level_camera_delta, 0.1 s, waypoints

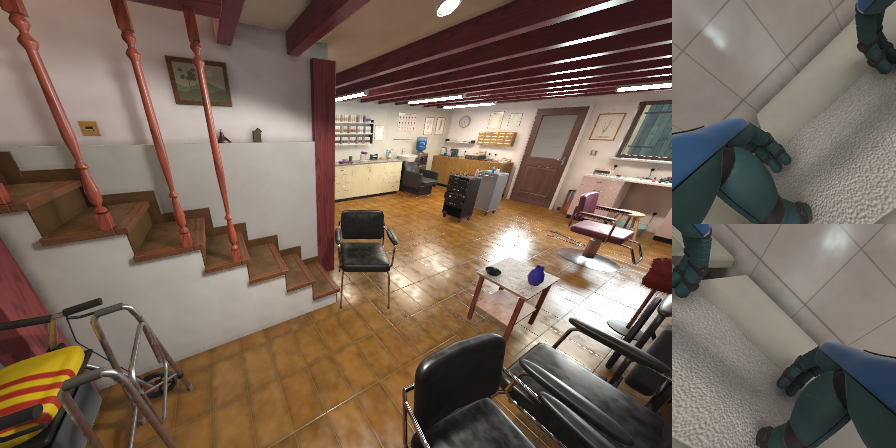R -2057 708 2363, 0 100 0, -88 0 -47, 50, tips 15 14 124, 22 79 125, 4 79 125. L -1969 708 2200, 0 100 0, 88 0 47, 50, tips 15 -15 125, 21 -79 126, 4 -80 125. Base. Camera 1580, 0 39 92, 100 -1 0

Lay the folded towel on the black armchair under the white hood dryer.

R500502500500500499499t502500500i500499500m500500500 L500495499500500499501t500501500i500500500m500501500 B500500500
